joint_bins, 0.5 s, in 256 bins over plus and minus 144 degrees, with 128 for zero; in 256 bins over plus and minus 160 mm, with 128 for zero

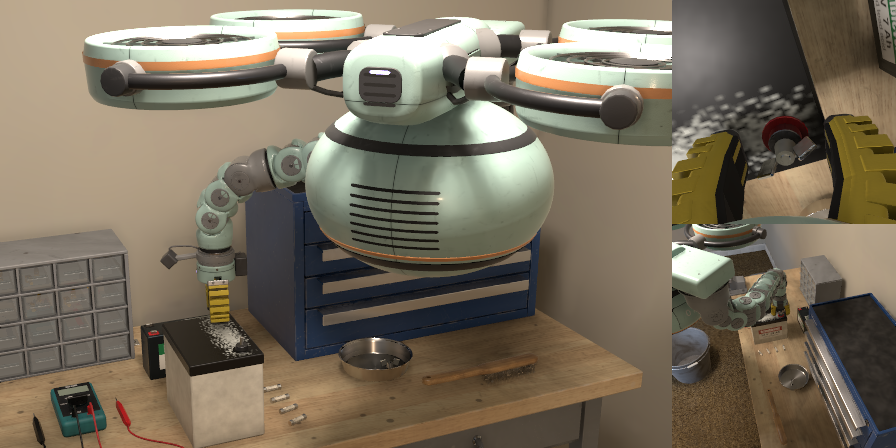R joints -56 28 -25 -3 -5 -25 -16, 215 453 1081, 0 0 -100, 84 55 0, 48. Torso joints 852. Camera -1219 -326 1754, 89 34 -30, 35 -93 0

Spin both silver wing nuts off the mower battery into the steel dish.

127 129 129 127 129 128 150 25 129
